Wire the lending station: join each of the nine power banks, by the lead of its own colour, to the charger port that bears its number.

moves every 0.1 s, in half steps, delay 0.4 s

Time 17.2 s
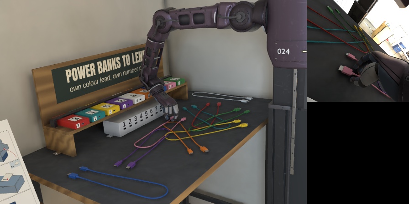C517 R509622578500600500575500434021t512522605i520556605m505556604r492534556l482533550e513521568

Rt500505500i500496500m500498502
hold
Rt500505500m500502501
Rt500505500i500496500
Rt500505500i500496500
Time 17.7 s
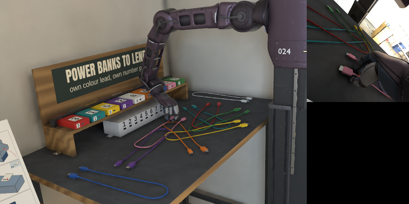C517 R509622578500600500575500434020t512522605i520556605m505555604r492534556l482533550e513522568

Rt500505500i500496500m500503502
Rt500505500i500496500
Rt500506499i500496500
Rt500507499i500496500
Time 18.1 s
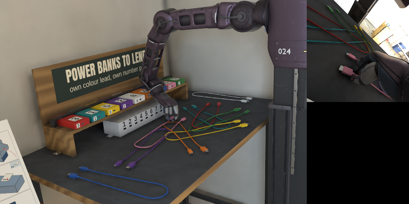C517 R509622578500600500575500434013t512528605i520550605m505557604r492534556l482533550e513522568

Rt500507499i500495500
Rt500505500
Rt501507498i499497499m500499501r500500499
Rt501513496i498494498m500496500r500500497l500500498
